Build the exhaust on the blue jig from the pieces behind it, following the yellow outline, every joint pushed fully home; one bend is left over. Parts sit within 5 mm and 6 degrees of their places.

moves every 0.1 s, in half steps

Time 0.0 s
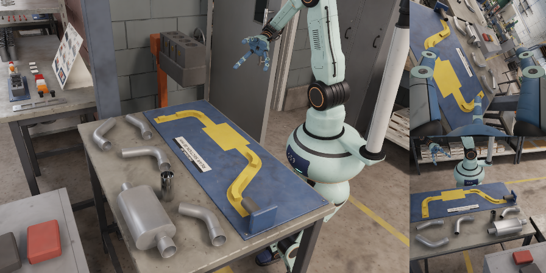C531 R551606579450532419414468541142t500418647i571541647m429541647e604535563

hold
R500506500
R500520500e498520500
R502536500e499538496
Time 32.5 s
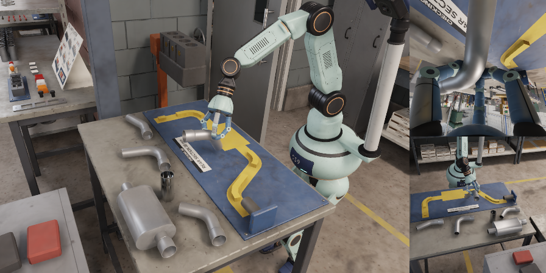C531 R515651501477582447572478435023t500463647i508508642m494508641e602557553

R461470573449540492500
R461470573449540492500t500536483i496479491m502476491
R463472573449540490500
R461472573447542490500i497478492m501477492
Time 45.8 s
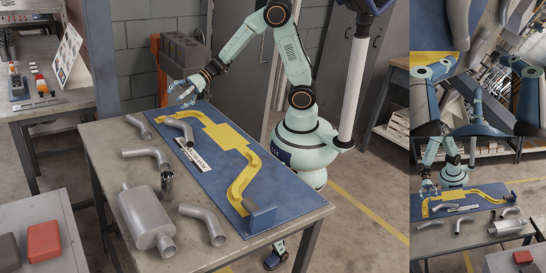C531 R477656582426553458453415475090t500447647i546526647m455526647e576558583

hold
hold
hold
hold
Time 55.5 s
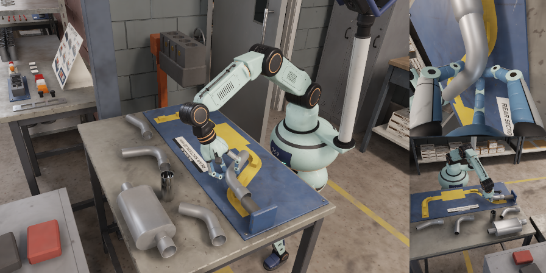C531 R528671473549587499417546532028t500466646i512511642m490512642e558590531

hold
R500498502500504502500
R500498502501508504500
R500498498t500536482m496476494
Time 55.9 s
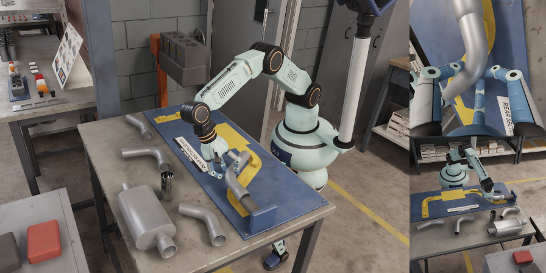C531 R528671473547588497418544535028t500466646i512511642m490512642e558588532

R503500494502502500500
R503504494
R503508494
R503508494496500497500
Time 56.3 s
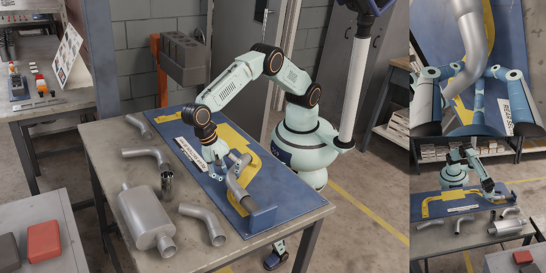C531 R529673472547588498418544536029t500466646i513511642m488512643e558589531

R503506494493500495500
R503506492493500495500
R505506491492500497500m499475492
R500496500502500500500
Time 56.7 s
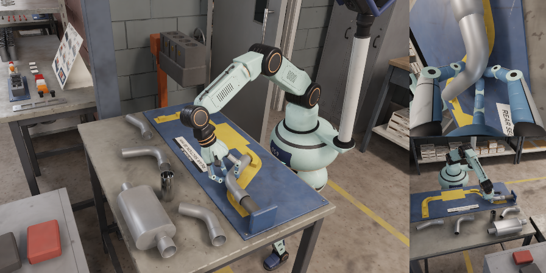C531 R529674472549587494419548534029t500467646i513512643m487512643e558589531

R500492500
hold
hold
hold
hold
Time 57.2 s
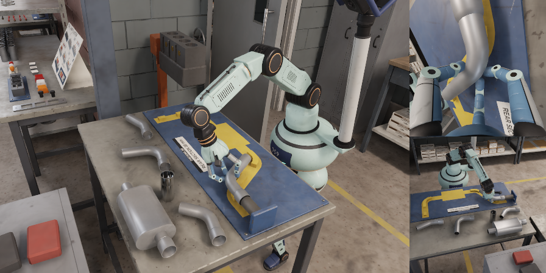C531 R529674472548588496418546535029t500467646i513512643m488512643e558589531

R497496506498500500500
R494496511
R494498511
hold
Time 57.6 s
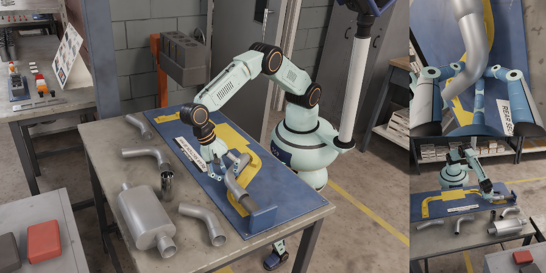C531 R528674473548588495418546534029t500467646i513512643m488512643e558588532

hold
hold
R502496500502500500500
R502492500505500505500
R502488500509498507500
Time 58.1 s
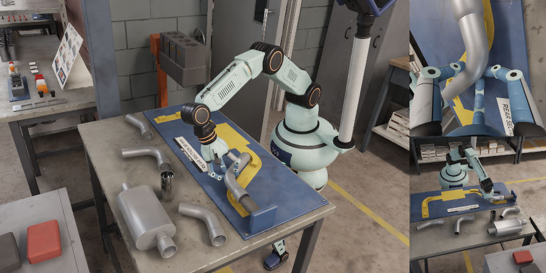C531 R528673473546589498417543535029t500467646i513512643m488512643e558588532

R502488502509496509500
R502492498507498507500
R505498497
R505504495
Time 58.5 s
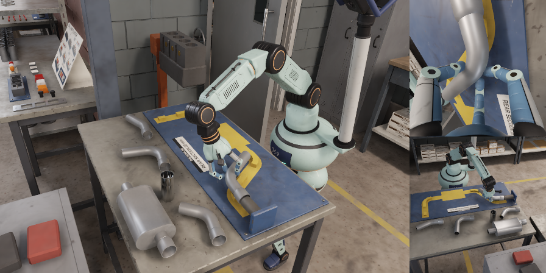C531 R529672473542591502415538536029t500467646i513512643m488512643e560587531

R503506494
R503506494498500498500
R503506494494500497500
R503508494492500497500
